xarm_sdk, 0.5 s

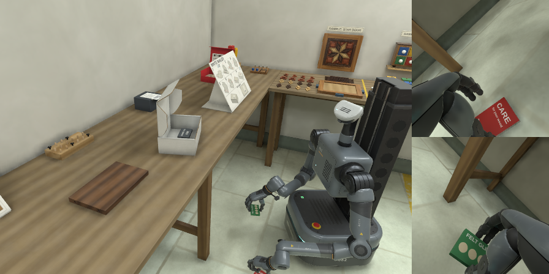R 458 -50 219, 3 1 -100, 100 -8 3, 51, tips 17 9 124, 26 77 125, 6 77 124, -15 76 121. L 468 254 58, 1 -3 -100, -78 63 -2, 76, tips 17 -1 123, 28 -93 124, 6 -93 124, -13 -40 67. Base. Camera 802 1216 1395, -3 -88 -47, -100 2 2
right.set_servo_cartesian([457.7, -50.1, 219.2, 178.3, -0.9, 85.5])
right.set_gripper_position(456)
right.move_thumb(16.6, 9.0, 123.8)
right.move_index(26.2, 76.7, 125.2)
right.move_middle(5.6, 77.2, 124.5)
right.move_ring(-15.2, 76.5, 120.9)
left.set_servo_cartesian([468.1, 254.3, 58.0, -178.7, -0.8, -129.0])
left.set_gripper_position(669)
left.move_thumb(16.9, -1.1, 123.3)
left.move_index(27.8, -93.2, 124.3)
left.move_middle(5.6, -93.3, 124.5)
left.move_ring(-13.1, -40.1, 67.2)
base.move(0.0, 0.0, 0.0)

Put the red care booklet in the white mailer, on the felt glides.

right.set_servo_cartesian([457.7, -50.2, 219.5, 178.3, -0.9, 85.5])
right.set_gripper_position(322)
right.move_thumb(17.1, 14.9, 123.8)
right.move_index(26.2, 73.4, 124.9)
right.move_middle(5.6, 76.0, 124.2)
right.move_ring(-16.2, 75.9, 120.9)
left.set_servo_cartesian([470.3, 255.1, 29.9, -178.7, -0.8, -129.0])
left.set_gripper_position(671)
left.move_thumb(17.0, -0.8, 123.3)
left.move_index(27.7, -93.3, 124.3)
left.move_middle(5.6, -93.1, 123.7)
left.move_ring(-12.9, -39.8, 66.9)
